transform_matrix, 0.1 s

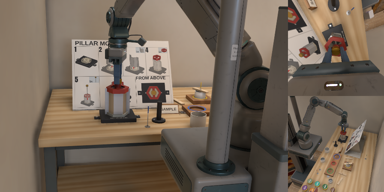R 434 321 968, -1 0 -100, -96 29 1, 27. Base. Camera -692 461 1239, 94 -20 -28, -20 -98 4
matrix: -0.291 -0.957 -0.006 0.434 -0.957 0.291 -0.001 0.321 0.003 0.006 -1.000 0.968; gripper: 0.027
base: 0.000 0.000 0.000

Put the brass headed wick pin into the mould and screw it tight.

matrix: -0.499 -0.867 -0.013 0.434 -0.867 0.499 -0.010 0.318 0.015 0.006 -1.000 0.968; gripper: 0.042
base: 0.000 0.000 -0.001
